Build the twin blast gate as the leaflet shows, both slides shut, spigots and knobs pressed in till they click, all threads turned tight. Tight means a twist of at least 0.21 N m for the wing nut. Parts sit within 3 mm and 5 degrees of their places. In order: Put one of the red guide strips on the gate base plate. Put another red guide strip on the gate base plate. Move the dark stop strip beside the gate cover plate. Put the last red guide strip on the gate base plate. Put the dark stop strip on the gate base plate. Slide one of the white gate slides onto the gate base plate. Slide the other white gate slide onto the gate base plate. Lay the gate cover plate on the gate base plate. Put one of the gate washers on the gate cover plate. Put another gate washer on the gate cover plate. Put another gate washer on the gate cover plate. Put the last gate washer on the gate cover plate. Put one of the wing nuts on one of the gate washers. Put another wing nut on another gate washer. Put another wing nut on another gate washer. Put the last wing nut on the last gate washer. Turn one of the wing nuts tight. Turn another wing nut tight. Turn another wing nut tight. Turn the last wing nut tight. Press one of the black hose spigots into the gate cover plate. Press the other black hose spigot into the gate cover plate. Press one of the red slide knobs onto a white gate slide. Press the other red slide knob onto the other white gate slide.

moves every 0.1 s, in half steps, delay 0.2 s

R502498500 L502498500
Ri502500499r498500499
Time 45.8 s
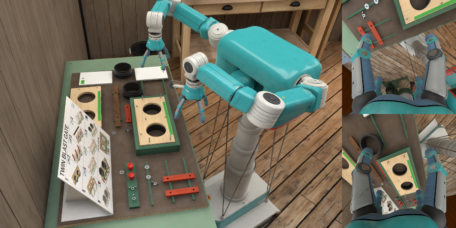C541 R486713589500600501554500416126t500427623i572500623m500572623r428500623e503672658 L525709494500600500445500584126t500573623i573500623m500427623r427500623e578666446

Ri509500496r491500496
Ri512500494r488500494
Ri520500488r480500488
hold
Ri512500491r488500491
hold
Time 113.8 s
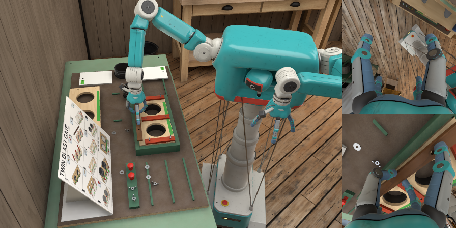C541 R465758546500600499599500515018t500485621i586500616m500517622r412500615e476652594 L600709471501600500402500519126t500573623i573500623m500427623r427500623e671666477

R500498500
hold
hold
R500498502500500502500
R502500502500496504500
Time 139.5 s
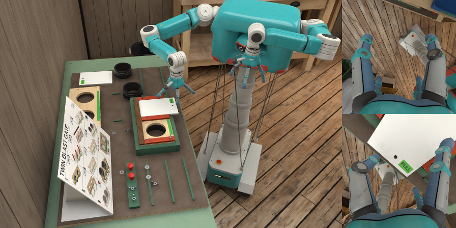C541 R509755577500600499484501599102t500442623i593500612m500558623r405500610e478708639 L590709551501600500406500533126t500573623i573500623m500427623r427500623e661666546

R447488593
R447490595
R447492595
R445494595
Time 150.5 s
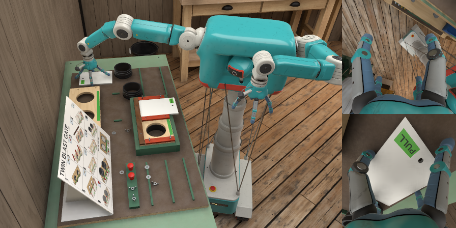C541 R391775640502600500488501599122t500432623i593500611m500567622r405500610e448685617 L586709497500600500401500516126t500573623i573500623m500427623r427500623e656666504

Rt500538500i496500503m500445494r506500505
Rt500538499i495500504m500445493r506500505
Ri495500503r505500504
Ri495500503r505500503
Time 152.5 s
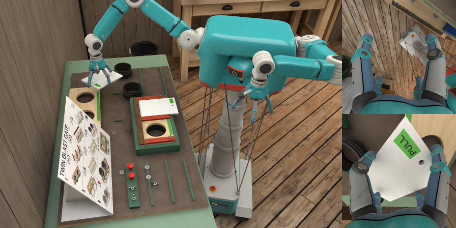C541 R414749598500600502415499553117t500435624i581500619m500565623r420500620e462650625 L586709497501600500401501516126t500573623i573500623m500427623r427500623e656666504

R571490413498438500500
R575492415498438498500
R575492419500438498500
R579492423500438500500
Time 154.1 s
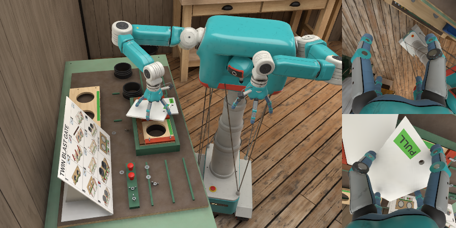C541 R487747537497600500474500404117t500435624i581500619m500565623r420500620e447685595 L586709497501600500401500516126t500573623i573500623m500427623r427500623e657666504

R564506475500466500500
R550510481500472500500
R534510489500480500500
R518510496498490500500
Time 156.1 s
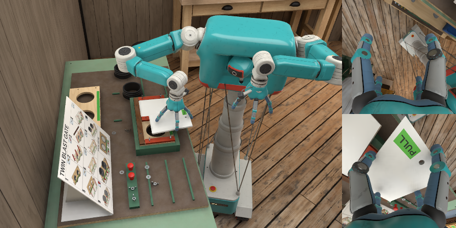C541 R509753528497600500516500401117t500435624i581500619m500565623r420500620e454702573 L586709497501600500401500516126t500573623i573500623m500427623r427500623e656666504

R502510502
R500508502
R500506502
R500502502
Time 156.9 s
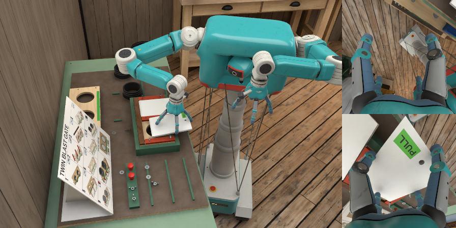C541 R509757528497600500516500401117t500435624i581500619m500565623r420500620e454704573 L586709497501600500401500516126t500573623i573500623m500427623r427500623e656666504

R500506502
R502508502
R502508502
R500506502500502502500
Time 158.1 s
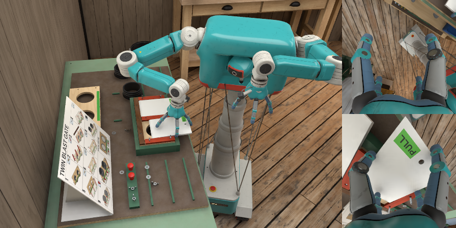C541 R509763528493600499515500401117t500435624i580500619m500565623r420500620e455707572 L586709497501600500401500516126t500573623i573500623m500427623r427500623e656666504

hold
hold
Rt500528501i496500502m500456498r501500500
Rt500509502i499500501m500485503
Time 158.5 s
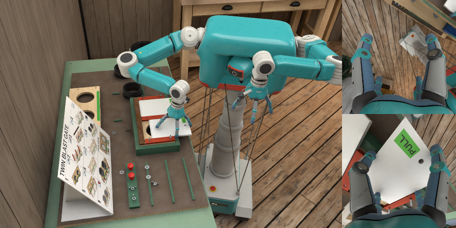C541 R509764528492600499515500401117t500435624i580500620m500565623r420500620e455708572 L586709497501600500401500516126t500573623i573500623m500427623r427500623e656666504

Rt500499500i500500501m500501500r499500500
Rt500498500i499500500m500502500r499500500
Rt500498500i499500500m500503500
Rt500497500i498500501m500504500
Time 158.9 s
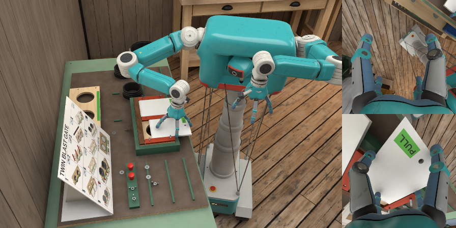C541 R509764528492600499515500401120t500433623i581500619m500566623r421500620e455708572 L586709497501600500401500516126t500573623i573500623m500427623r427500623e656666504

Rt500495500i505500497m500505500r493500495
Rt500496500i506500496r492500495
Rt500498500i513500491r490500494
Ri511500492m500500501r490500493
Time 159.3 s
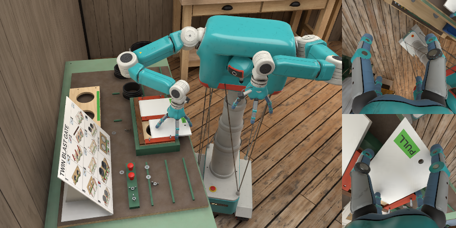C541 R509764528492600499515501401126t500429623i581500619m500571623r420500620e455708572 L586709497501600500401500516126t500573623i573500623m500427623r427500623e656666504

hold
Ri505500496
Rr497500497
Rr497500497
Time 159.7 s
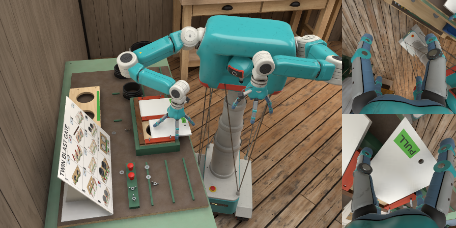C541 R509764528492600499515501401126t500427623i593500611m500574623r408500612e455708572 L586709497501600500401500516126t500573623i573500623m500427623r427500623e656666504

Rr497500497
R504498502r498500498
R518498504500500498500
R532498506500500496500
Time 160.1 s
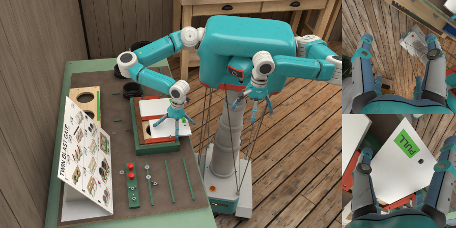C541 R509764528492600499515501401126t500427623i596500608m500573623r407500611e455708572 L586709497501600500401500516126t500573623i573500623m500427623r427500623e656666504

R544498509500500494500r498500498
R550496509500500494500r496500496
R554496509500500494500
R552496509500500494500
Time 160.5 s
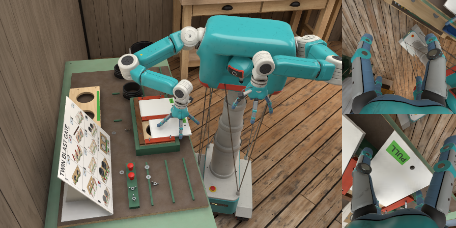C541 R515764529494600499515500401126t500427623i596500608m500573623r408500612e457710569 L586709497501600500401500516126t500573623i573500623m500427623r427500623e656666504

R546498509
R538498509500500496500
R528496506500500496500
R518496504
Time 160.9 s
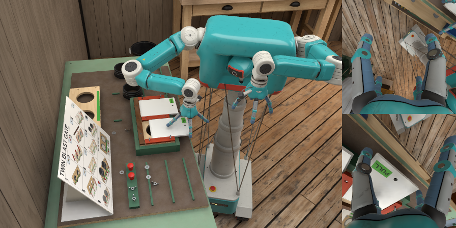C541 R525764531498600500515500401126t500427623i596500608m500573623r408500612e462715563 L586709497501600500401500516126t500573623i573500623m500427623r427500623e656666504

R510498502
hold
hold
hold
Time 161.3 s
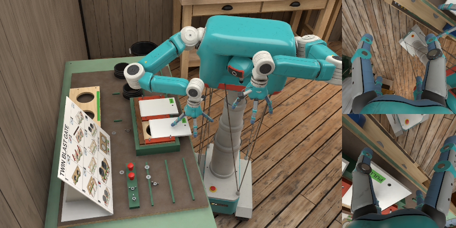C541 R530764532500600500515500401126t500427623i596500608m500573623r408500612e464716561 L586709497501600500401500516126t500573623i573500623m500427623r427500623e656666504

Rt500509500m500491500
Rt500512500m500488500
Rt500511500
Rm500499500
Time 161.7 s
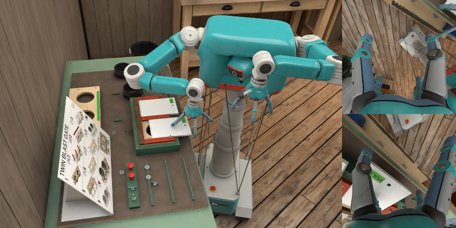C541 R530764532500600500515500401126t500429624i596500608m500571624r408500612e464716561 L586709497501600500401500516126t500573623i573500623m500427623r427500623e656666504

Rt500506502i499500501m500489502r497500497
Rt500497500i500500499m500498500r496500496
Rt500500499m500498499
Rt500501498m500501498
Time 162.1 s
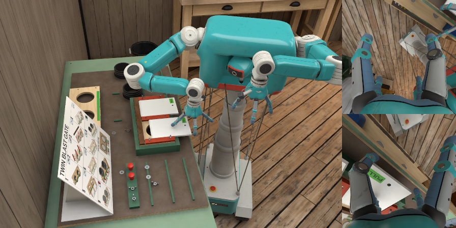C541 R530764532500600500515500401108t500440624i596500609m500562624r408500612e464716561 L586709497501600500401500516126t500573623i573500623m500427623r427500623e656666504

Rt500504500i501500499m500495500
Rt500518500i501500500m500474499r498500498
Rt500506501i503500498m500492501r496500497
Rt500497499i503500497m500506499
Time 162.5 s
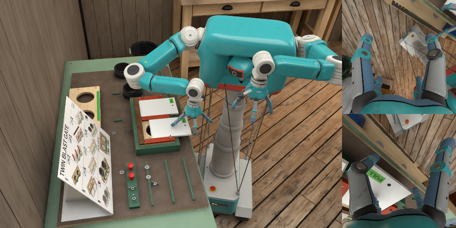C541 R530764532500600500515500401102t500442623i593500611m500557623r408500612e464716561 L586709497501600500401500516126t500573623i573500623m500427623r427500623e656666504

R496496502r497500497
R488498500r497500497
R482498498i503500497r497500497
R482498498r497500497
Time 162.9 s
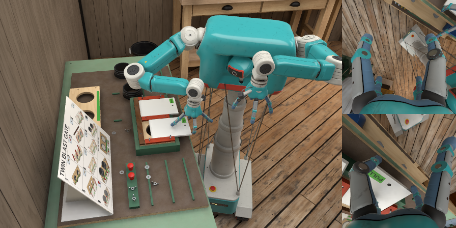C541 R529764532500600500515500401095t500445623i594500610m500553624r406500611e464716561 L586709497501600500401500516126t500573623i573500623m500427623r427500623e656666504

R480498500i503500497
R480498500i503500497
R480498500
R482498498
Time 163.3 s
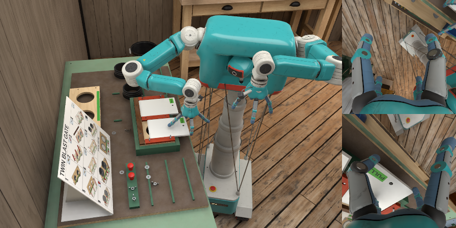C541 R526764531500600500515500401101t500443623i594500610m500557623r407500612e462714564 L586709497501600500401500516126t500573623i573500623m500427623r427500623e656666504

R486498498
R488498500
R490498500
R492498500
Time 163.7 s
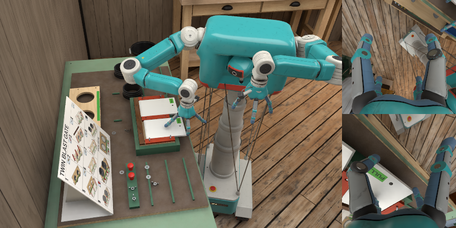C541 R522764530500600500515500401101t500443623i594500611m500557623r408500612e460713566 L586709497501600500401500516126t500573623i573500623m500427623r427500623e656666504

hold
R498498502
hold
hold
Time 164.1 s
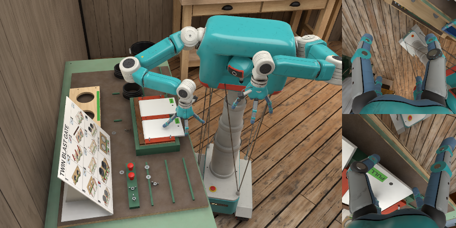C541 R520764530500600500515500401102t500443623i594500611m500557623r408500612e459712567 L586709497501600500401500516126t500573623i573500623m500427623r427500623e656666504

R506498502t500505500i502500498m500495500
R508494504t500512500m500488500
R498480506500506500500t500512500m500488500
R480466508500516500500m500488500
R450468517500536500500t500504500m500495500
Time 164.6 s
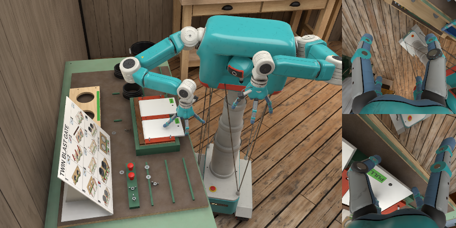C541 R521764530500600500515500401093t500447623i593500611m500553623r408500612e459712567 L586709497501600500401500516126t500573623i573500623m500427623r427500623e656666504

R422478527500556500500t500503500i503500497m500495500
R403486535500568500500t500494500m500498500
R395488536500574500500t500513498i502500499m500474494r498500498
R391490536500576500500t500503500i503500497m500499500r496500496
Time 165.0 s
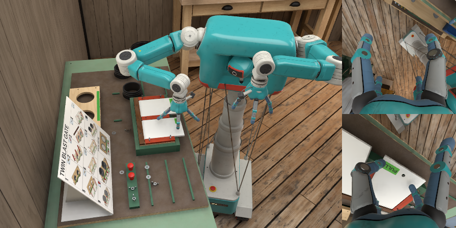C541 R511759533500600500490500401074t500456623i593500611m500543623r408500612e453706576 L586709497500600500401500516126t500573623i573500623m500427623r427500623e656666504

R391492536500576500500t500515498i502500498m500485497r497500497
R391494538500576500500t500497501i502500498m500511502
R391494538500576500500
R391496538500576500500i501500499
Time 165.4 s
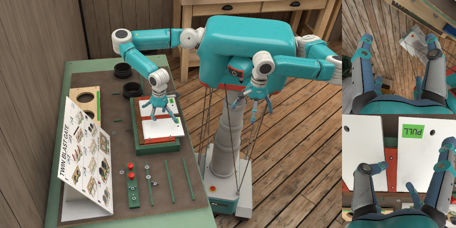C541 R488757541500600500439500421057t500462622i595500610m500533622r408500612e447690598 L586709497501600500401500516126t500573623i573500623m500427623r427500623e656666504

R391496538500576500500
R393498536500576502500
R393498536500576502500
R393500538500574500500m500501500
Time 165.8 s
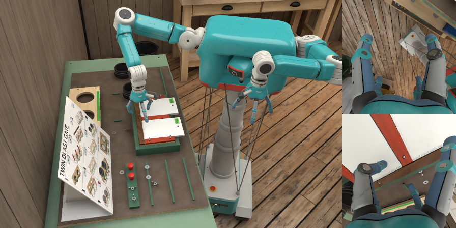C541 R465756548500600500406500466068t500459623i596500609m500540623r408500613e450671611 L586709497501600500401500516126t500573623i573500623m500427623r427500623e656666504

R393500538500574500500
R393502536500576502500
R395502536500576502500
R393502538500576500500
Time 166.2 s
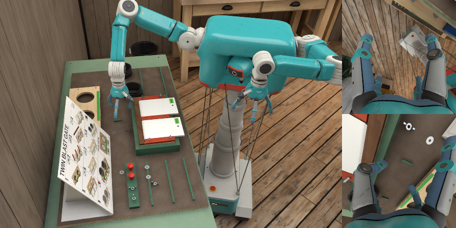C541 R442756556500600500403500523069t500459623i596500609m500541623r408500613e453662614 L586709497500600500401500516126t500573623i573500623m500427623r427500623e656666504

R393504538500574500500
R397508536500572500500
R403510535502570502500
R416512529502560502500
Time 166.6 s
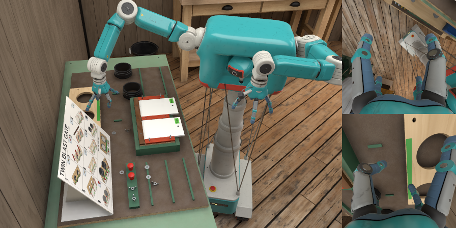C541 R419757563500600499430501571069t500459623i596500608m500541623r408500613e452665614 L586709497500600500401500516126t500573623i573500623m500427623r427500623e656666504

R428512525500552502500
R446514519500540502500
R460518513500530500500
R476518508500516500500
